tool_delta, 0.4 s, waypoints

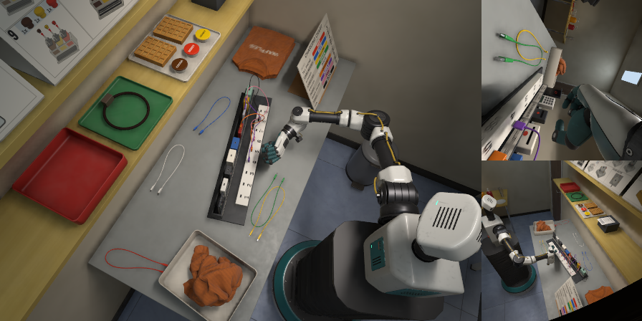R 115 1209 638, -91 40 -13, 8 -14 -99, 14, tips 17 27 106, 17 68 108, 6 44 74, -10 40 66, -21 39 59. Base. Camera 1352, 2 89 45, 100 -2 0

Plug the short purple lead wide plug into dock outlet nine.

R500500500501500500512t501487513i497516514m500500500r500500500l501500499 B500500500
